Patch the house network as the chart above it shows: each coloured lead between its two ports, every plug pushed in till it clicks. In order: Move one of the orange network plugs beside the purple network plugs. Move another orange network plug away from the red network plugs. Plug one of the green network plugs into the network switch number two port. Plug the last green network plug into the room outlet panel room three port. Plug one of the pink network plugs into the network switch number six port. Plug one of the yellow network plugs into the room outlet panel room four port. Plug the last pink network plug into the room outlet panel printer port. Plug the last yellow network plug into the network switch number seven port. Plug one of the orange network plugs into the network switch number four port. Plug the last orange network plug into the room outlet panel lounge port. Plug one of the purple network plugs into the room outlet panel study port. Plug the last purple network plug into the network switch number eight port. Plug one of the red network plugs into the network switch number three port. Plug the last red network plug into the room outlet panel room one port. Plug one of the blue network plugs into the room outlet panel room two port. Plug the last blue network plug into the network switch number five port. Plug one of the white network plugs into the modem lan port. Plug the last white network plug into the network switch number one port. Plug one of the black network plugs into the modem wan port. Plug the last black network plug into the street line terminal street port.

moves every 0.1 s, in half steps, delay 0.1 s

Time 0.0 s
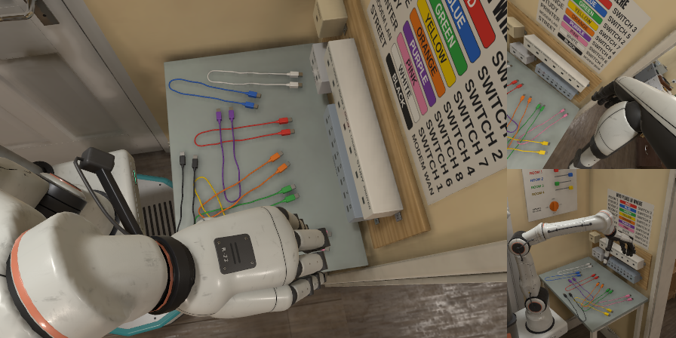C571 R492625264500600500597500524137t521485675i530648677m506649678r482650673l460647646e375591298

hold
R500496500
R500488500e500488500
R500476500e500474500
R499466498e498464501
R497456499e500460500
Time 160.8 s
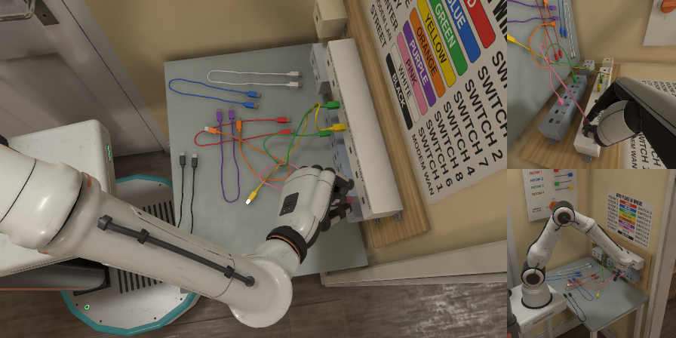C571 R538668291578562511488497599000t520552677i522583679m509564589r485561580l469559572e424555278

Rm500499503r500499502l501499502
hold
R498498501
hold
hold
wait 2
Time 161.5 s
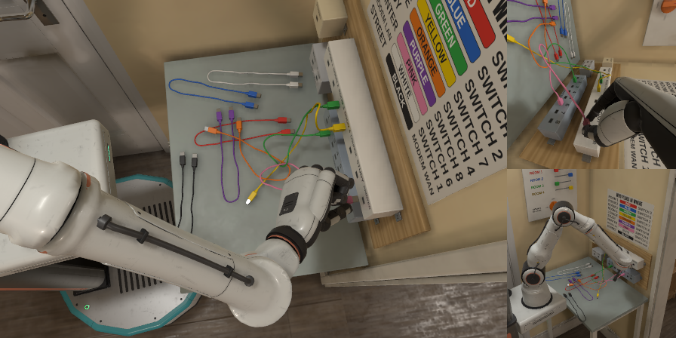C571 R538668291578561511488497599000t520552677i522583679m509563592r486560582l469558574e424555278

R504498498500502504500
R509498495500504509500
R506498494501504506500
R499498498
hold
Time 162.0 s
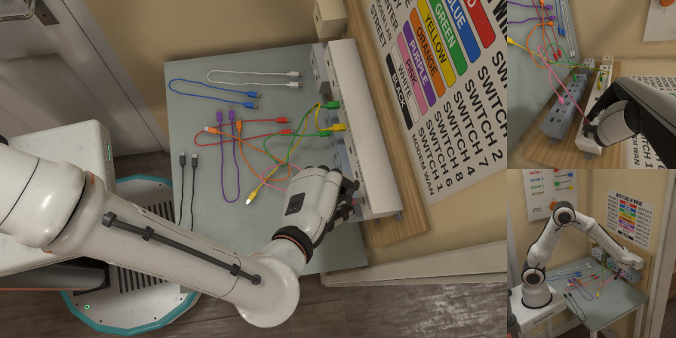C571 R539668290576565510490496599000t520552677i522583679m509563592r486560582l469558574e424555278

hold
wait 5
R500498500
R503500501
R505500502
R505498502
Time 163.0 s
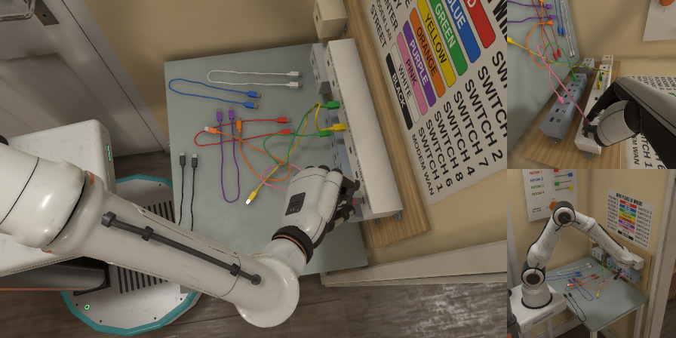C571 R539668290576565510491496599000t520552677i522583679m509563592r486560582l469558574e425556278

R507498501
R507498501
hold
Rt501509498
Rt501510497i502489497
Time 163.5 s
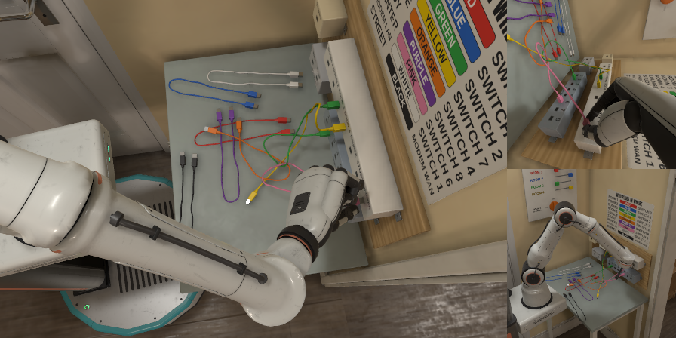C571 R541668291576565510491496599000t520552677i522583679m509563592r486560582l469558574e426556278

Rt501512497i502488497m500501499r500501499l500501499
Rt501513496i502487496m500501498r500501498
Rt501514496i502485495
Rt501515496i503484495l501500499
Rm500500499
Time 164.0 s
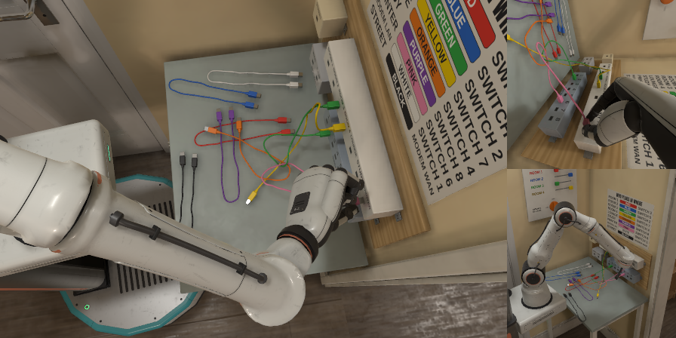C571 R541668291576565510491496599000t521552677i522583679m510564590r486561580l469559573e426556278

Ri502485495r500501499
Rt501515495
hold
hold
hold
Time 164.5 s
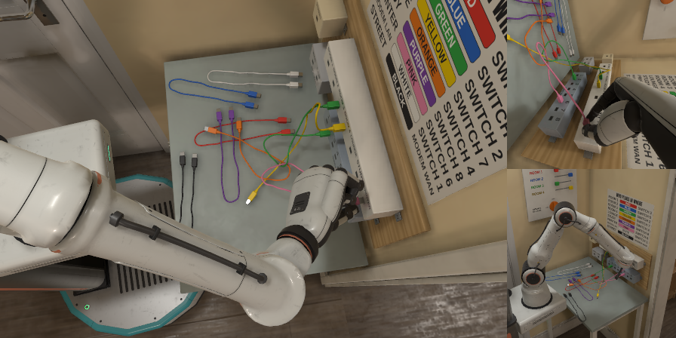C571 R541668291576565510491496599000t521552677i522583679m510564589r486561580l469559572e426556278

hold
R503498501
R505498502t502522492i504477491m500500501l500500501
R510498501t503531488i506469487
R512498501i506468487
R513500500t503531488m500500499l501500500
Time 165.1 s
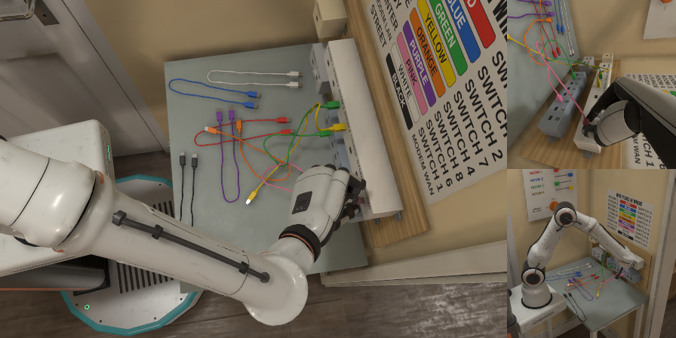C571 R542668291576565510491496599000t521553677i522582679m510564590r486561580l469559573e426556278

R515500499
R518502499
R521502500
R518502499
hold
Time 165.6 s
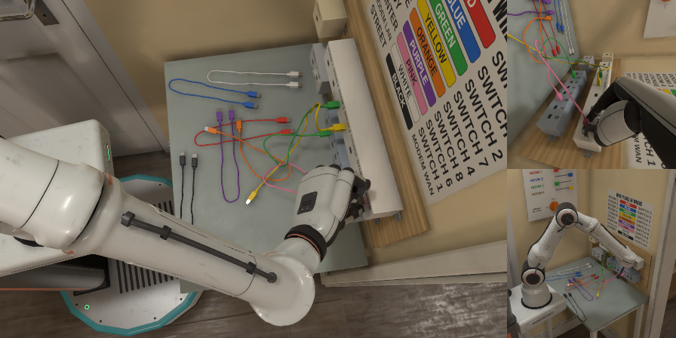C571 R544668291575565510490496599000t521553677i522582679m510564589r486561580l469559573e428557277

hold
hold
R504500500t503527490i505472489l500500499
R498500501t502519494i503480493
R498500501t501507498i501493498l501500500
Rt501500500i500501500l500500501
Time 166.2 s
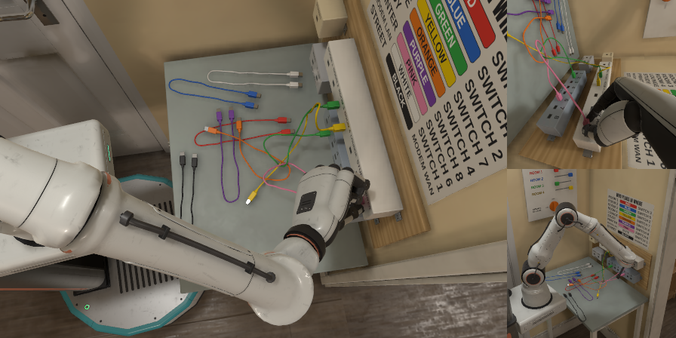C571 R544668291576565510490496599000t521552677i522582679m510564589r486561579l468559572e427557278

Rt500499500i500501500
Rt500499500i500502500
Rt500498500
Rt500498499i499503499l501500500
R497498499t500498499
Ri499501500m500500501r500500501l501500501
Rt501500500i500499500m500500503r500500504l500500504
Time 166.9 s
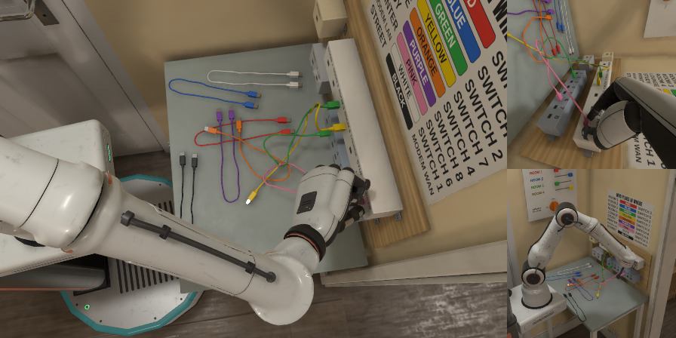C571 R544668291576564510491496599007t520548676i522587678m510564589r486562580l468559573e427557277

Rm499498510r500497508l501497507
Rm499499506r500494507l501498504
R496494500i500498500m499499510r500497507l501498506
R494488501m500500508r500499506l501499505
R488480499l501498504
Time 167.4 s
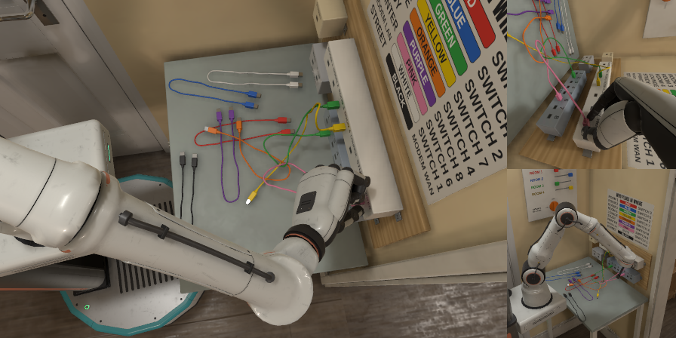C571 R543667291576564510491496599004t521549676i522585679m509562600r486557590l469556581e427557278

R469474494498502501500r500500503l501500502
R451470493499506503500m500500502l501500501
R449474503498520505500
R462484514497536511500l500500501
R482492521495550516500
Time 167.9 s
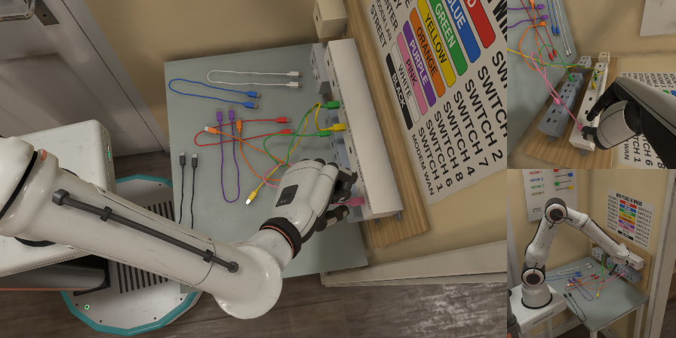C571 R534661290574567501501496600004t521548676i522584678m509562606r486557594l470555584e416551281

R495496525496560518500t500498500i500503499
R495504523498562517500t500497500
R484512520498562517500i500503500
R467526518499562519500
R452542517498560522500
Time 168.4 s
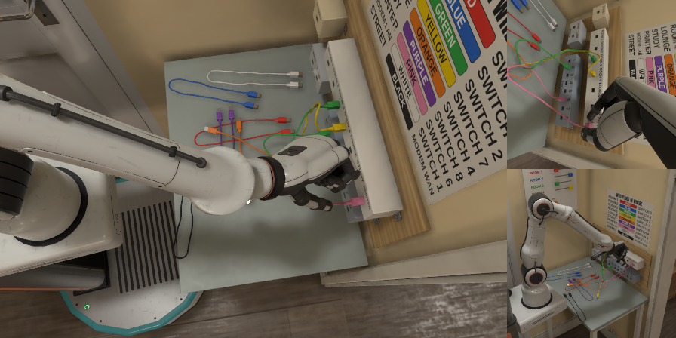C571 R530664294551578464555503584008t521546676i522587678m509562606r486557594l470555585e402546291

R444554514498554522500
R445556512497546520500
R447560511495542516500
R440578512492546518500
R435592510488550520500
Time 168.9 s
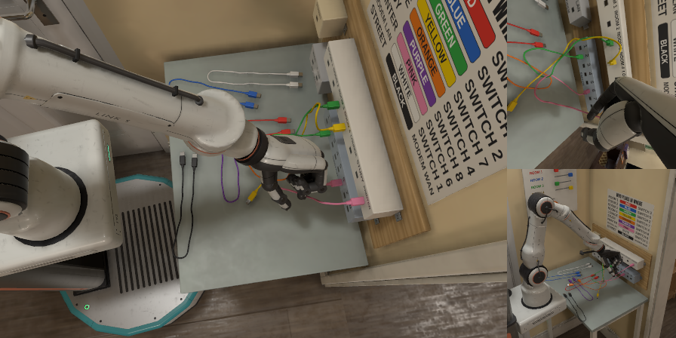C571 R514680296514583446585517549008t521546676i522587678m509562606r486557594l470555585e404547296

R442590511482556517500
R455580513475562509500
R477560521472560499500
R496544530470558491500
R506534545470556487500
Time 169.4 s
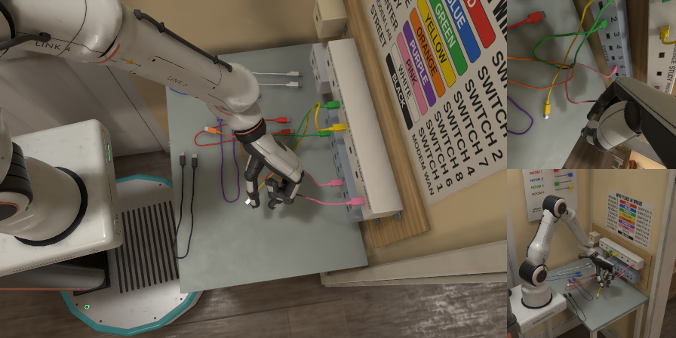C571 R500700300475572436596528493008t521545676i522587678m509562606r486557594l470555585e426557311

R507534555471554484500
R497544558473550480500
R485556552476544481500
R477562529483530486500
R476562506490516494500
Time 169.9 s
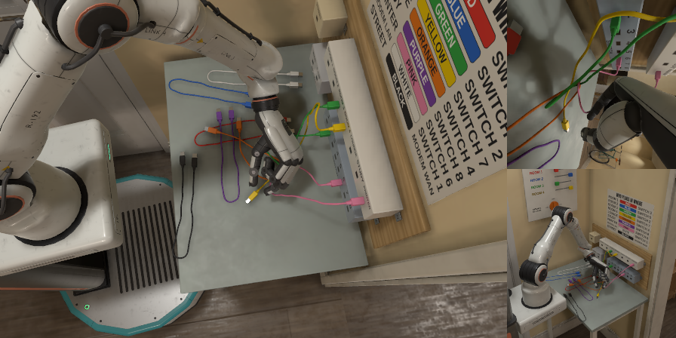C571 R498711314455564437584505446008t521545676i522587678m509562606r486557594l470555585e444581332

R483544493496508497500
R491526491500502500500
R497510495
R498502496
hold
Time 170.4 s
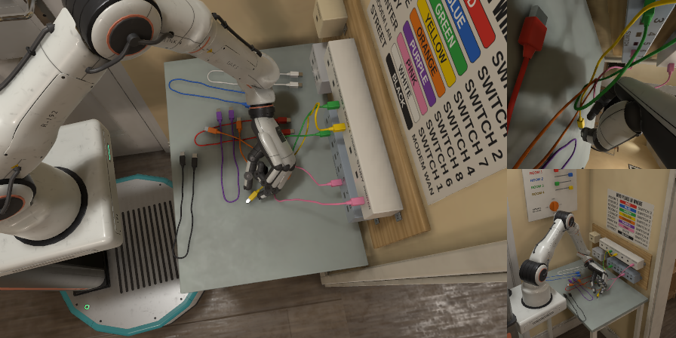C571 R495720313453562438581502441008t521545676i522587678m509562606r486557594l470555585e448590337

hold
hold
hold
R501500497
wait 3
R497498490498514501500
R498500483495526503500
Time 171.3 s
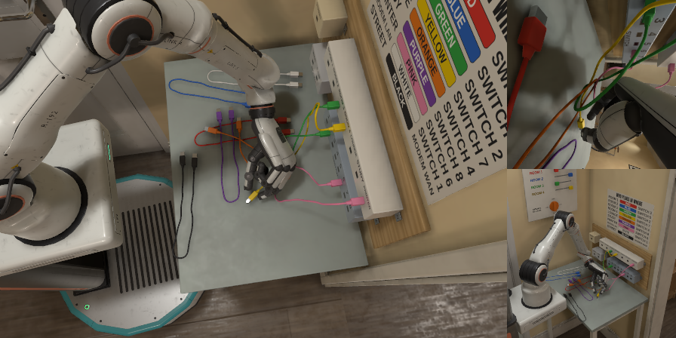C571 R496720313453563438581503442008t521545676i522587678m509562606r486557594l470555585e448590336

R497510486496520505500
R497516495
R496514497
R499512498
R499508498
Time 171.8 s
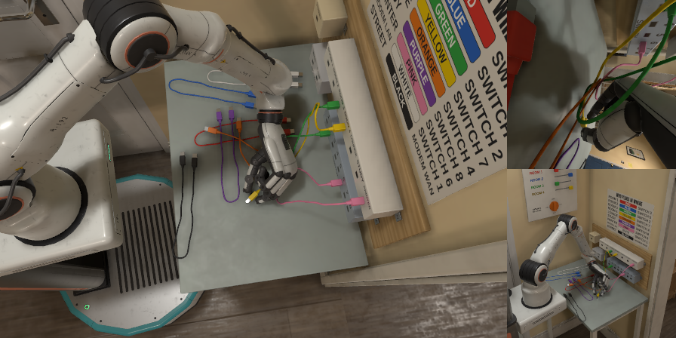C571 R495723311444560443573503432008t521545676i522587678m509562606r486557594l470555585e452596336

R499506498
hold
hold
hold
Rt500505500i500495500
hold
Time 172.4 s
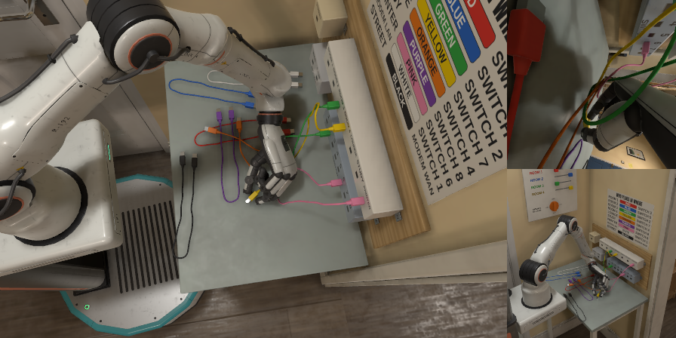C571 R495724311444560443573503432008t521546676i522587678m509562606r486557594l470555585e453597336

Rt500505500i500494500
Rt500504500i501494500
Rt500504500i501494500
Rt500502500i501495499m500500499
Rt501507498i502491497m500500497r500500498l501500498
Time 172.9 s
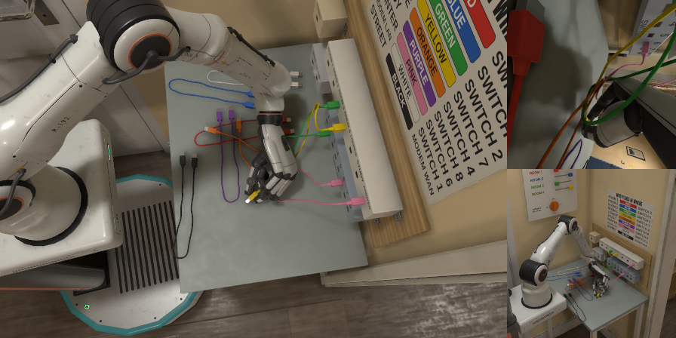C571 R495724311444560442573502432000t521551677i522582679m509562606r486557594l470555585e453597336

Rt501511497i502487496m500499495r500500496l501501496
Rr500500496
R499502498m500500495r500500496l501501496
Rm500500495r500500496l501501497
Rr500500496l501501497
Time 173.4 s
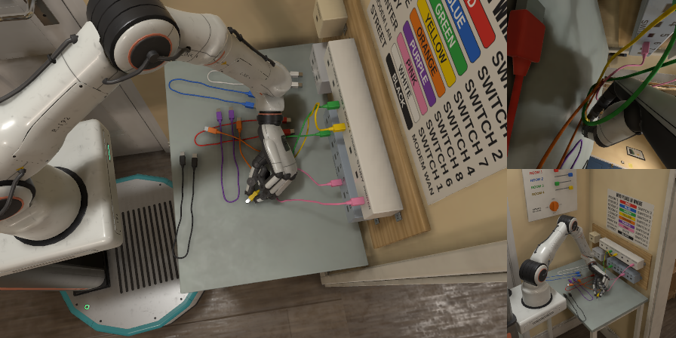C571 R495724311444560442573502432000t521551677i523580679m509562599r486557589l470557580e453597336

Rm500500496r500501496l500501497
Rm500500496r500501496l500500497
Rm500500496r500501496l500501497
R497498499t501514496i502486495m500500496r499501496l500501497
R497494499502500499500i503485495m500501496
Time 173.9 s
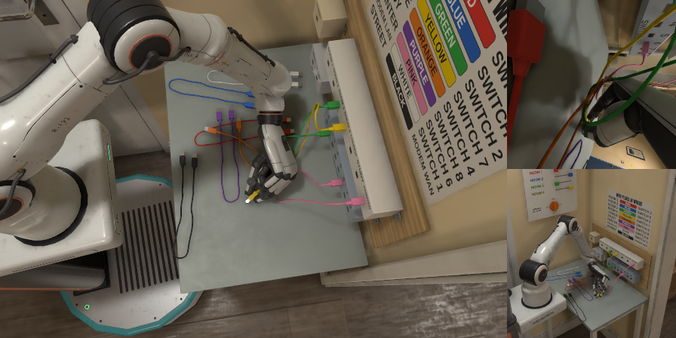C571 R495724311444560442573502432000t521551677i523580679m509562593r486558583l470558575e453597336

R499480498r499502498l500501498
R502462499t501511497i502489497m500502498r500502498
R502452499504494500500t501507498i501492498m500501499r500502499
R501448497512486501500m500500501r500501500l501500501
R498456492521478500500t501509498i501490497r500500501
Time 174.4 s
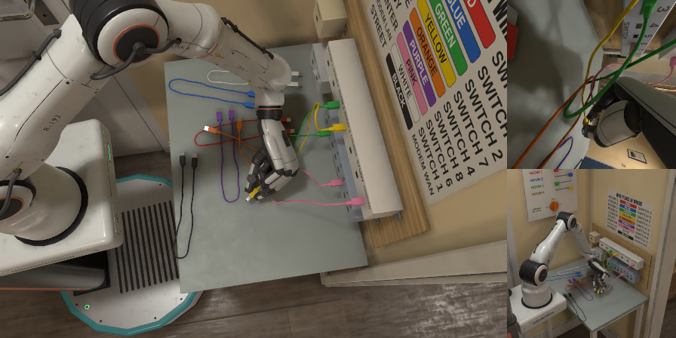C571 R495716311446562442575504434000t521551677i523581679m509564589r486560580l469559572e450591334

R495472487526474502500t501510497i501489496
R495484487527470504500t501512497i501488496r500501500
R495490487529466507500t502513496i502487495m500500499r499501499l500500499
R495490487528464510500t502514496i502486495
R499490485527464513500t502515496i503484495
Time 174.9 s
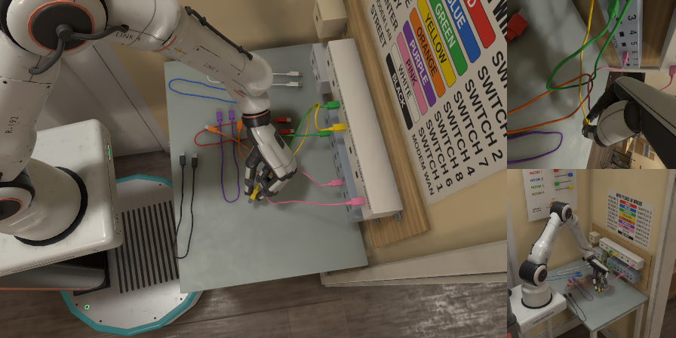C571 R495711308459573445590521461000t520551677i523580679m509563590r486561580l469559573e439571324

R501488486524462514500m500501499r500501499
R505486484520458516500
R508484485516456516500t502515495
R510484485511454517500
R513482486509450516500
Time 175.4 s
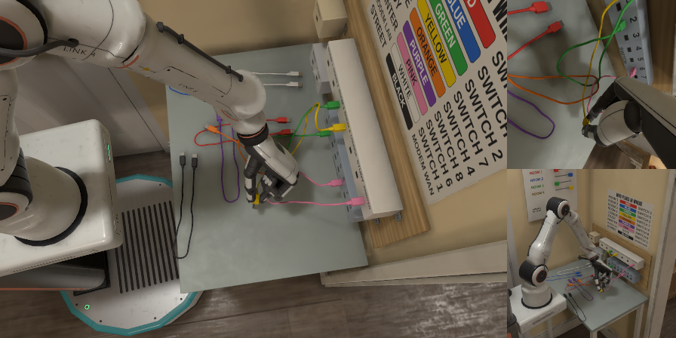C571 R497708305470577444592539504000t520552677i523580679m509564589r486561580l469559572e431561313

R515480485506448515500
R518478483502446512500
R517478482501446511500
R520476482499446507500
R522474481497444506500
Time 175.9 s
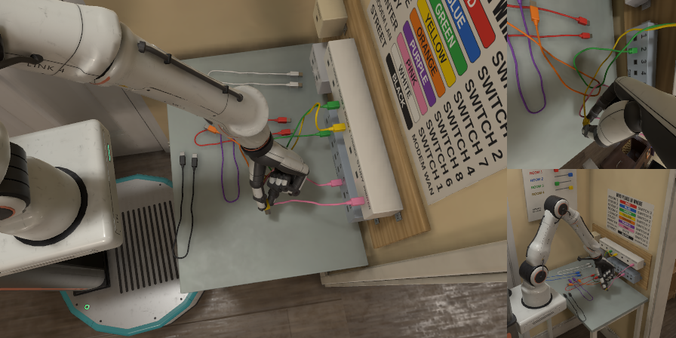C571 R503703300491575435572550548000t520552677i523580679m509564589r486561580l469559572e426556305

R520478482497446506500
R519478485494448506500
R520482487492452507500
R521484489489452508500
R520486491484452509500
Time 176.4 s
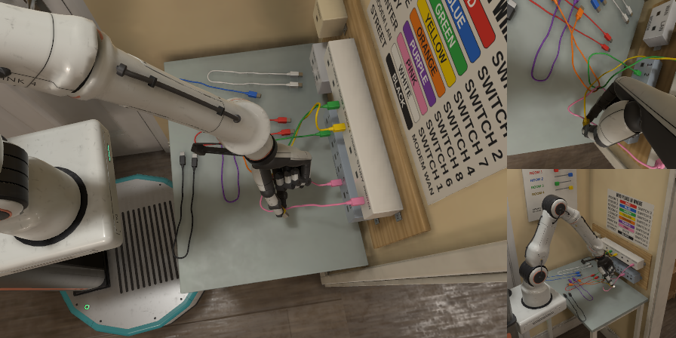C571 R511697296521571433538557572000t520552677i523580679m509564589r486561580l469559572e422553301

R518490495480452509500
R518494499475454509500
R517498502471458509500
R515502506467462506500t502514496i502485495
R514506508464464501500t502515496i502484495
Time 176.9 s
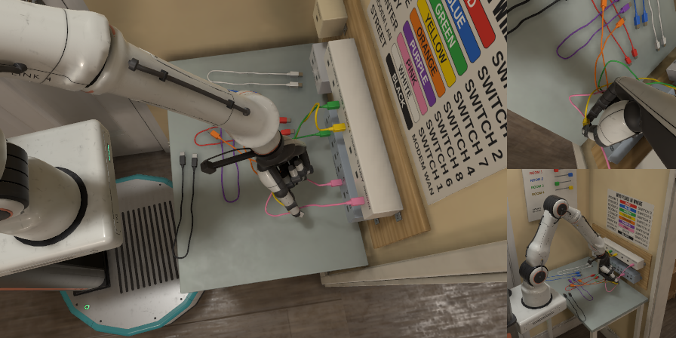C571 R517695296545558432501575566000t521552677i523580679m509564589r486561580l469559572e424555302

R511508512461464499500
R509512513459464495500
R507512512459466491500i502483494
R506514511461466487500
R508514511460464485500
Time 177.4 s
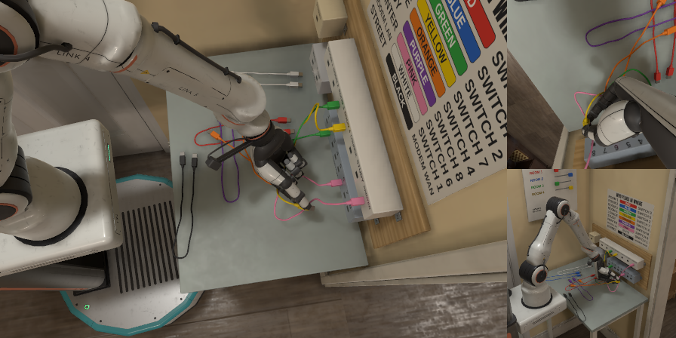C571 R522697299568531434488594531000t520552677i523580679m509564589r486561580l469559572e431560311

R516516512463464482500
R526516511466466480500
R540518510475472484500
R548514513486482492500
R541510508493490495500
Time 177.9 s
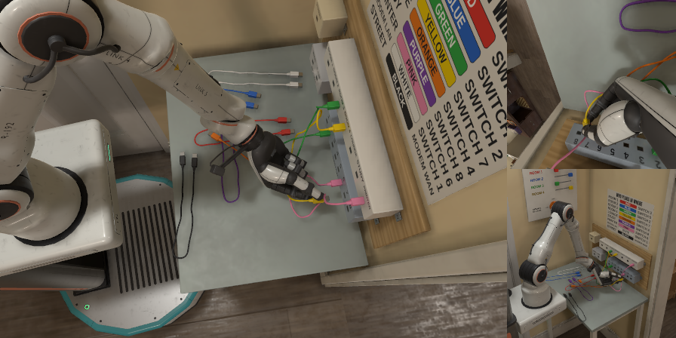C571 R531700303587503451497600500000t520551677i523580679m509564589r486561580l469559572e440570320

R527504504
R512502501
Rt502512497i502487496
Rt501509498i501491497
Rm500499501r500499501l501499501
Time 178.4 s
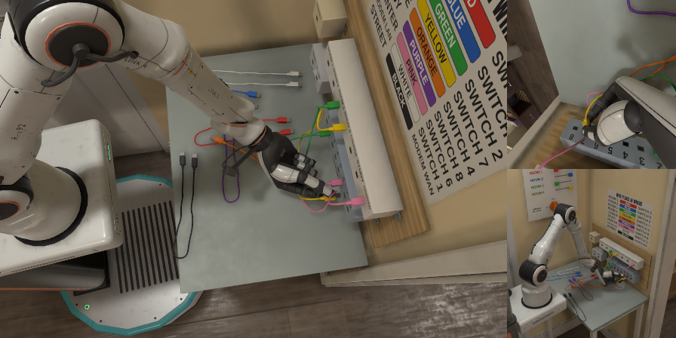C571 R536701304589500453499600498000t520551677i523580679m509564589r486561580l469559572e444574321

Rm500499502
R502496499505500502500i502490497m500499503r500499502l501499502
R504496498510500501500
R505494497512500501500t502510497i502489497
R506496499513500502500
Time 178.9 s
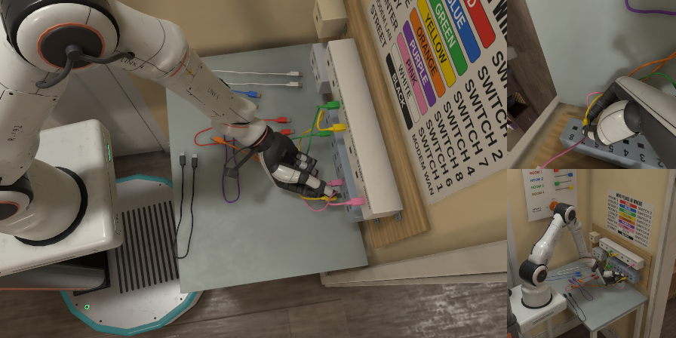C571 R537701304589503454498600503000t520551678i523581679m509563592r486560582l469558574e443573320

R507496501t501509497i501490497
R509498500t501509497i501489496
R509498500502500499500t501509498i501490497
R507498501
R504498498
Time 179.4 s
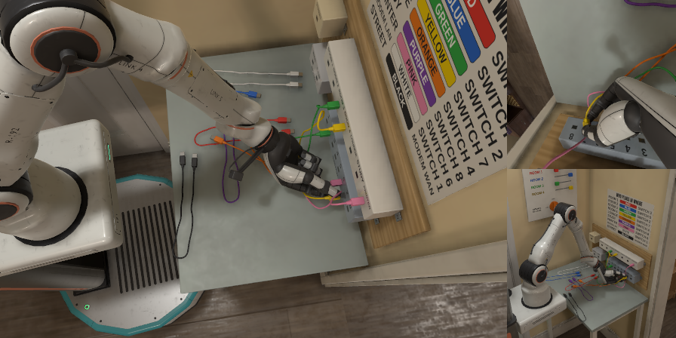C571 R540700305588506454498600508000t521551677i522580679m509563592r486560582l469558574e443571318

Rt501510497i502489497
Rt501511497i502488496m500500499r500500499
Rt501512497i502486496m500500498r500501498l500501499
Rt501513496i502485495
Rt502515496i503484495m500500498l500501498
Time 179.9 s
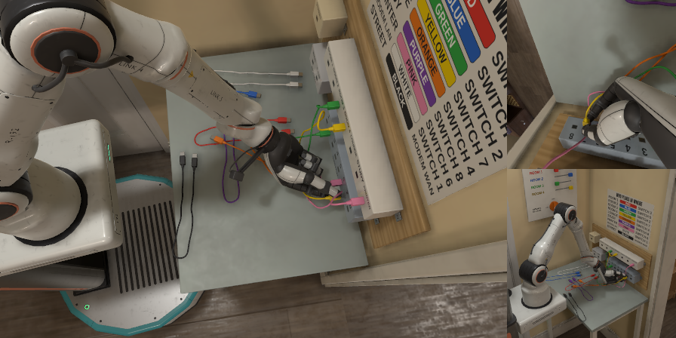C571 R540700305588506454498600508000t521552677i522580679m510563591r486560581l469559574e443572318

Rt502516495i503483494
Rr499501499
hold
Rm500500499
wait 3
R504498500t502524492i504475491m500500501r500499500l501500501
R506498499t503532487i506467486
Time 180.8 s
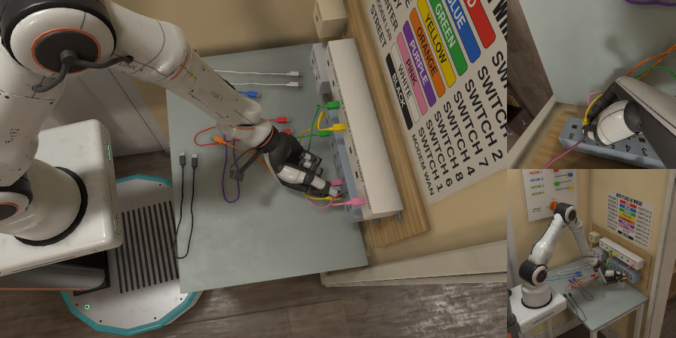C571 R540700305589506454498600508000t521552677i523580679m510564589r485561580l469559572e443572318

R509498500t503533487i506466485l501500500
R513498500m500500499r500501499
R516496500
R517496498
R521496497
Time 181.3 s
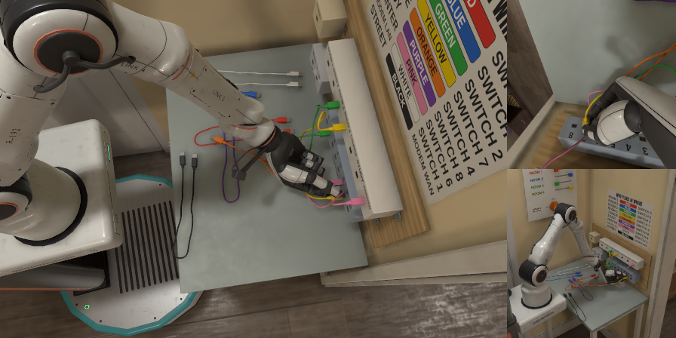C571 R541700305588506454498600508000t522553677i524580679m510564590r486561580l469559572e444572318

R524496498
hold
R521496497
hold
hold
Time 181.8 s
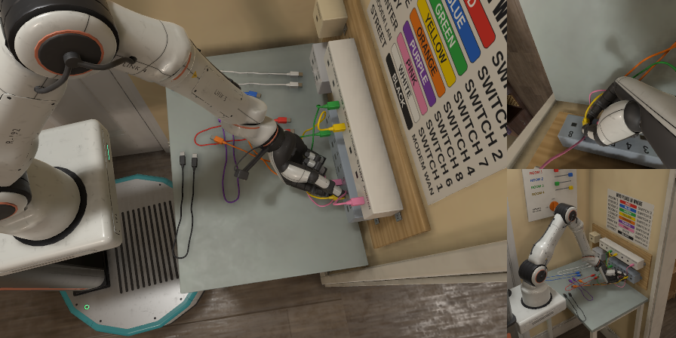C571 R542700305588506453497600508000t522553677i524580679m510564589r486561580l469559572e444573318

R508496498t502529490i504470488
R499498498t502526491i504472489
R498498496t501519493i502480492m499499503r500499502l501499502
Rt499505497i497494496m499499508r500496505l501498505
Rt499495499i496505498m499498515r500497511l502496509
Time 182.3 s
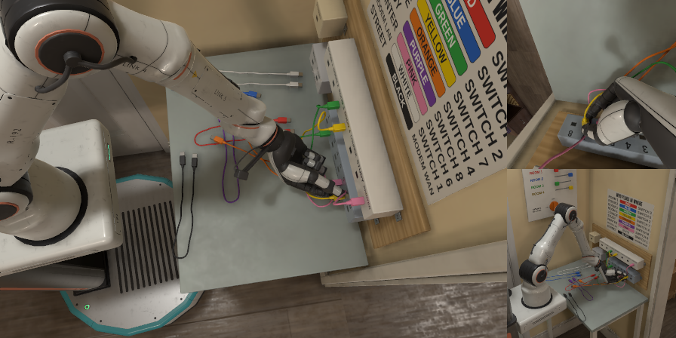C571 R542700305589506454498600508000t522553677i526580680m509564590r486561580l469559573e444572318

Rt500494500i498506499m500499513r500498507l501497509
Rt500494500i498506499m500500510
Rt500495501m500501506r500500503
Rt500496500l500500502
R497500499t500499500i499502500m500500501r500500504
